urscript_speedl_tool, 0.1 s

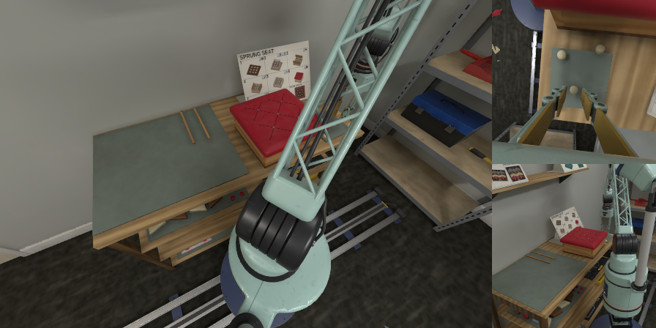R 467 619 751, -2 100 -1, -44 0 90, 40. Base. Head -58 54. Camera 687, 0 81 59, 100 0 0

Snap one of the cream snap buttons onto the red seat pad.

speedl(in_tool([-0.006, -0.005, 0.026, 0.00, 0.00, 0.00]), a=5)
rq_move(197)
set_base([0.000, 0.000, 0.00])
set_head([0.00, 0.00])
